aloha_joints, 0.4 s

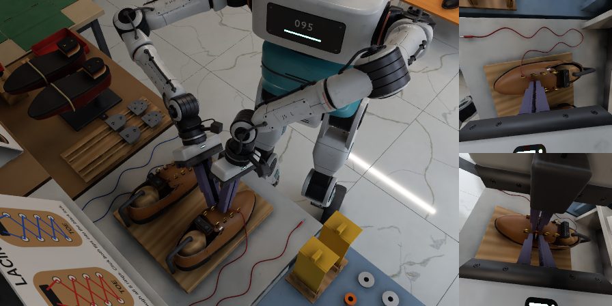R joints 80 45 -96 107 64 -38 -10, 543 -59 92, 44 52 -73, 90 -26 36, 15. L joints 115 0 -130 85 100 -46 154, 549 -24 103, 35 -8 -93, 90 -26 36, 4. Torso joints 358. Base. Camera 967 264 1071, -48 -30 -82, -47 88 -4
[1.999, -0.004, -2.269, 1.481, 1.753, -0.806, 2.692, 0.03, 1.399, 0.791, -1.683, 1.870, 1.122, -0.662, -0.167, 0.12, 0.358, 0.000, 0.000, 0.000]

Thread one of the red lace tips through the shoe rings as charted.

[1.999, -0.003, -2.268, 1.482, 1.752, -0.805, 2.689, 0.00, 1.399, 0.792, -1.683, 1.870, 1.122, -0.662, -0.167, 0.00, 0.358, 0.000, 0.000, 0.000]
